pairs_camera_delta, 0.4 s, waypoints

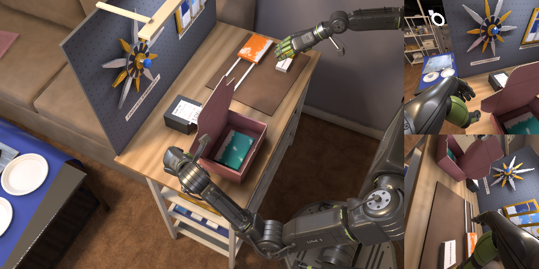R 363 -324 1484, -21 18 96, -92 31 -25, 96, tips 15 -14 122, 20 104 125, 4 109 124, -13 109 120, -28 106 101. L -50 67 1157, 29 3 96, 89 37 -28, 30, tips 15 -24 125, 21 -70 125, 4 -69 125, -12 -70 122, -27 -72 109. Base. Camera 1222, -6 -54 -84

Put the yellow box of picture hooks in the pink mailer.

R: position x=+35 y=-69 z=+88 rotation rx=+10.0 ry=-16.6 rz=-20.7 thumb thumb_x=+0 thumb_y=-1 thumb_z=+0 index index_x=+0 index_y=+4 index_z=-2 middle middle_x=+0 middle_y=+0 middle_z=+0 ring ring_x=+0 ring_y=+0 ring_z=+0 little little_x=+0 little_y=+0 little_z=-1 | L: position x=+0 y=+0 z=+0 grip=-1 thumb thumb_x=+0 thumb_y=-1 thumb_z=+0 index index_x=+0 index_y=+0 index_z=+0 middle middle_x=+0 middle_y=+0 middle_z=+0 ring ring_x=+0 ring_y=+0 ring_z=+0 little little_x=+0 little_y=+0 little_z=+0 | base forward=+0 left=+0 turn_left=+0.0
